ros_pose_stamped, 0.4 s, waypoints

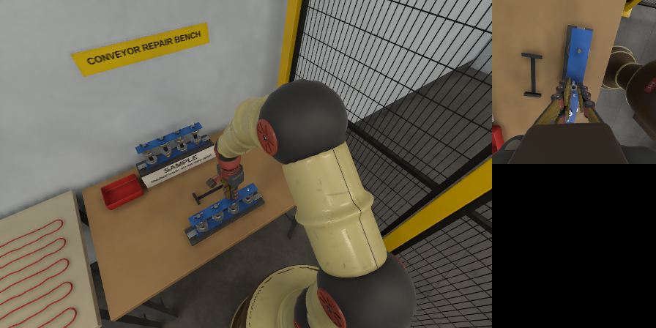R 503 80 152, -1 0 -100, -89 -45 1, 13. Base. Camera 48 169 938, 59 -19 -78, -30 -95 0
pose: {position: {x: 0.5032, y: 0.0802, z: 0.1522}, orientation: {x: 0.851, y: -0.526, z: -0.002, w: 0.002}}
gripper: {position: 0.0132}
base: {forward: 0.0000, left: 0.0000, turn_left: 0.000}

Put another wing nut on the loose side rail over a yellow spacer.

pose: {position: {x: 0.5036, y: 0.0816, z: 0.1517}, orientation: {x: 0.797, y: -0.604, z: -0.004, w: -0.001}}
gripper: {position: 0.0067}
base: {forward: 0.0006, left: -0.0002, turn_left: 0.000}
